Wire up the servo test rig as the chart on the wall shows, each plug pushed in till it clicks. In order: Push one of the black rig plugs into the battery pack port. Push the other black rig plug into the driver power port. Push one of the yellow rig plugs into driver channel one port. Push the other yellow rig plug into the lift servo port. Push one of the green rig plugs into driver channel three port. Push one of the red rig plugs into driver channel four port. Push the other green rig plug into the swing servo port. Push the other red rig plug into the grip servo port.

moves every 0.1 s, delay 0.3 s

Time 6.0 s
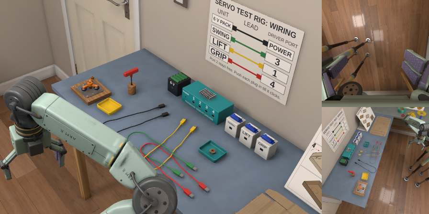C538 R417687423488599503585509551120e496666383

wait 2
B501503500
B502506500
B502509500
B503511500
B504514500
B505517500
B505520500
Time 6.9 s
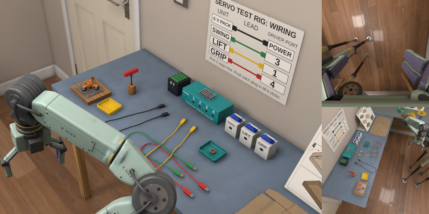C538 R416687426488599503585509551120e496666386

B506522500
B507524500
B508527500
B509530500
B509531500
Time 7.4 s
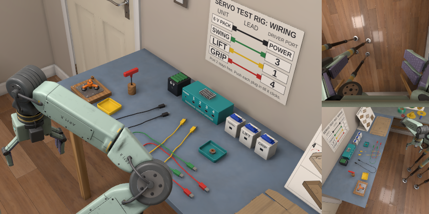C538 R415687436488599503585509551120e494666395

B509533500
B510536500
B510538500
B511539500
B512541500
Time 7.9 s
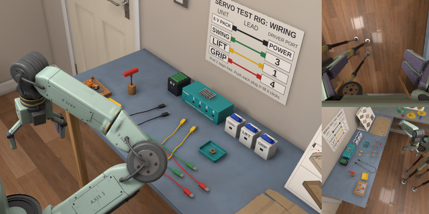C538 R412687453488599503585509551120e491666411

B512542500
B512543500
B512544500
B513546500
B513547500
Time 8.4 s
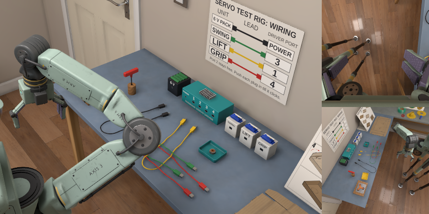C538 R408687474488599503585509551120e487666432

B514547500
B514548500
B514548500
B513549500
B513548500
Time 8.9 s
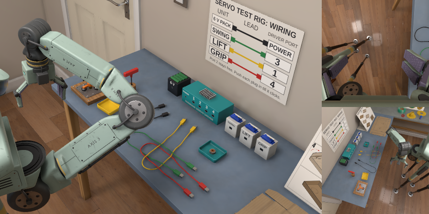C538 R404687496488599503585509551120e483666457

B513547500
B513546500
B513546499
B513546499
B513544500
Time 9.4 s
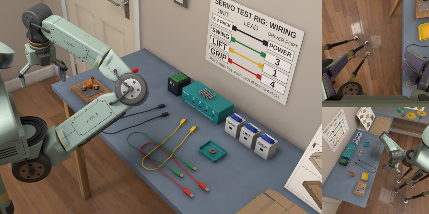C538 R399687525488599503585509551120e478666482

B513544501
B512543500
B511541500
B511540500
B511538500
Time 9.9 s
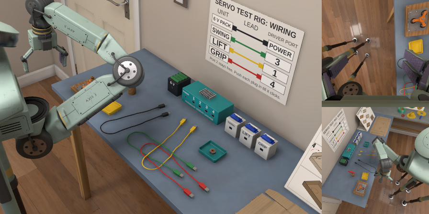C538 R395687549488599503585509551120e474666506

B510536500
B509534500
B509532500
B509529500
B508527500
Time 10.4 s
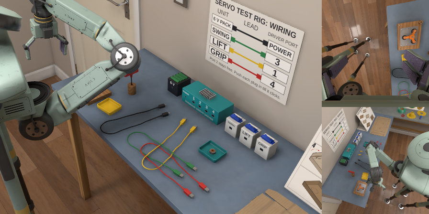C538 R391687569488599503585509551120e471666527

B507525500
B506522500
B505520500
B505517500
B504514500
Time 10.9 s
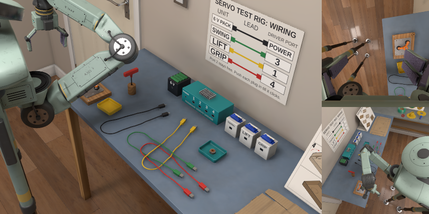C538 R389687584488599503585509551120e468666543

B504512500
B502509500
B502506500
hold
hold
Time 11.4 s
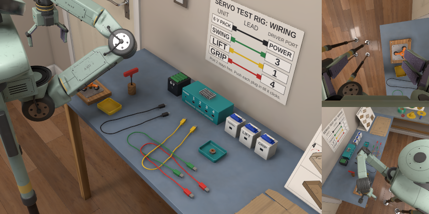C538 R387687592488599503585509551120e466666551

hold
hold
hold
R501500500500500500460
R507502498500502499460
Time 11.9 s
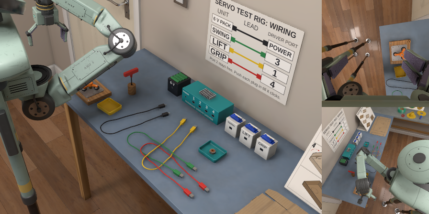C538 R387687593488599503585509551120e466666553

R515505496500505498460
R528510493501510496460
R538514491502514494460
R546516489502518493460
R551517487503520492460e511501440
R551518487504521491460e506499437
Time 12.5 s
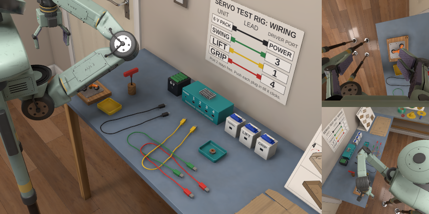C538 R393689591491600504589506545099e469667548

R553518486505523490460e503502438
R552518487506524491466e496500436
R552517488508525491500e492501438
R552517487509525491500e492509445
R552518487510525492500e491513450
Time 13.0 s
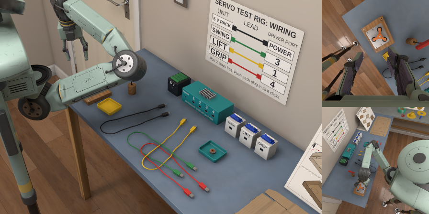C538 R419698585508599511599491510053e474670519

R551518487511525492500e483505446
R552517487512525492500e480505448
R551516487513524493500
R551517488514522493500
R552518488515522493500
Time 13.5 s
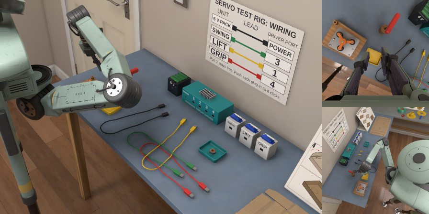C538 R446708578529594518591480463028e469674489

R552518488515521494500
R551519488515519495500
R549523489515518495500
R540529494514515495500
R528533499512512496500
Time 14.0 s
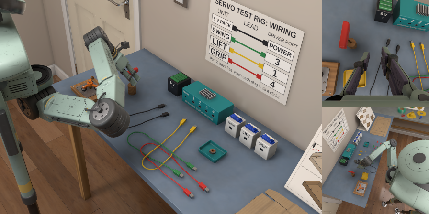C538 R473717571548584525566484426028e461684469

R517529502508508497500
R508520502504504498500
R502511502
hold
hold
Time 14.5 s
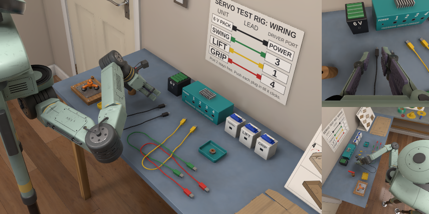C538 R492731568560575529544499410028e457701461

R500500501
R501501501
R502504500
R504508500501500500500
R506513500
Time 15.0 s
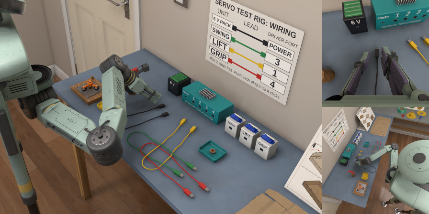C538 R493734568561574529543499410028e457703461

R507516501
R508518501
R508518502
R506515501
R503511501500499500500
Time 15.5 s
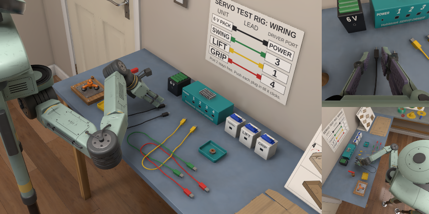C538 R495740568561574529543500410028e457706461

hold
R501503501
hold
hold
hold
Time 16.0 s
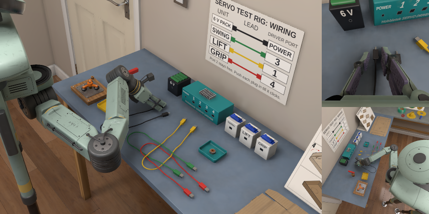C538 R497745569561574530544500410028e457710461

R501502501501500501472
hold
hold
hold
hold
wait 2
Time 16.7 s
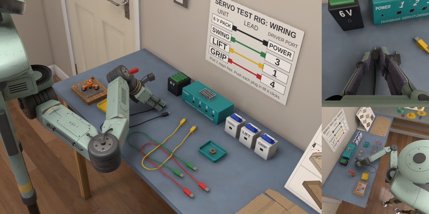C538 R498745569561574530544500410022e457710461

hold
R500500501
R500494502
R500485505500498500500
R499475513500493500500
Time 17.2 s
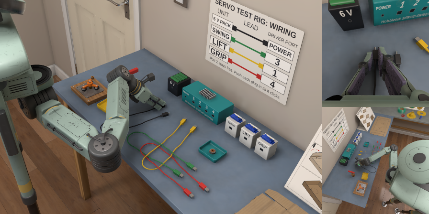C538 R498745569561574530544500410013e457710461

R500472523500489500500
R503486533500486500500
R507503536500487499500
R511509528501491499500
R512505517
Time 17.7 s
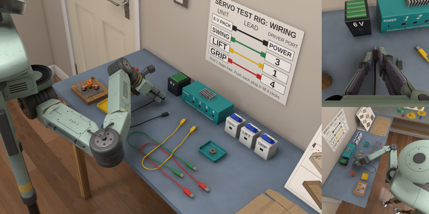C538 R498736574557574535552501414013e459705464

R507501507
hold
hold
hold
hold
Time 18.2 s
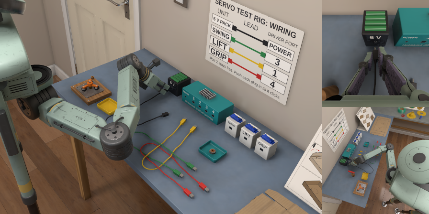C538 R502738586553574543563501422013e465707471

R505501502
R509501505
R509501506
R506500506
R505499505
R505499504
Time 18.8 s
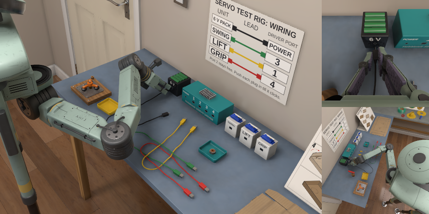C538 R504738587553574543562501422013e466707472

R506500505
R507500506
R509500507
R509500507
R507501505
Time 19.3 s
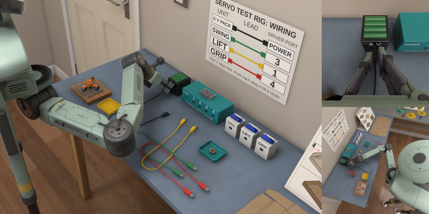C538 R506738589552574542562501422013e468707475

hold
hold
R503501502
R501501500501500498511
R500501499
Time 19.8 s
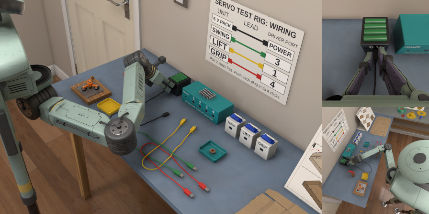C538 R507738590552575542562501422013e468706476

hold
hold
hold
hold
R496494497
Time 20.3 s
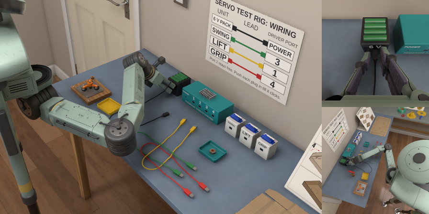C538 R507738590553574542562500422024e468707475

R491488492
R485482482500501500500
R482480470500503500504
R481484458500504500500
R482491449500505501500
R484498445500506501500
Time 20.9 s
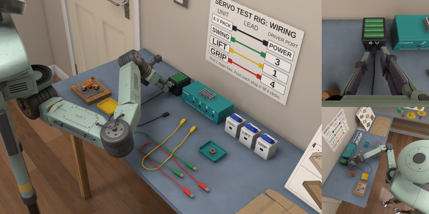C538 R503733585554573542561500421024e466705472

R487501445499506501500
R492509451499505501500
R498516461499504500500
R504519479
R507516494500502500500
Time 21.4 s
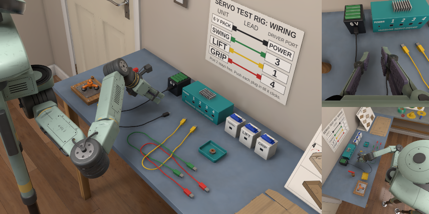C538 R494729559557573537554500416028e447706452

R505509501
R502503501
hold
hold
R502503501
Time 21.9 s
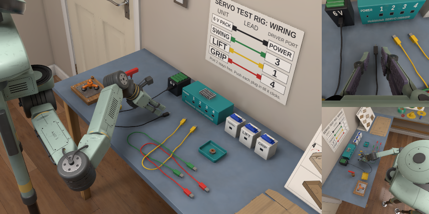C538 R496736551558573535551500414028e437713445

R504506502499499501500
R507509503499498501500
R509512504499497500500
R509514505500498500500
R508514505500498500500
R507511504
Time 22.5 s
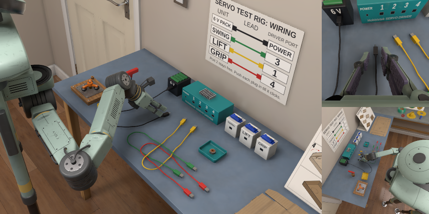C538 R498739552557574535552500414028e439714446

R505508502
R502504501
hold
hold
R500501500500500500472
